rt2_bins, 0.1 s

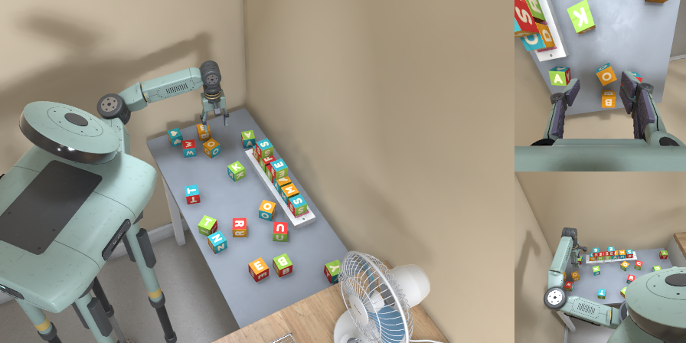R 745 -70 195, 1 0 -100, -63 78 0, 68. Camera -559 -819 1620, 60 27 -75, 39 -92 -1

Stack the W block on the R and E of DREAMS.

0 125 147 120 128 127 123 111
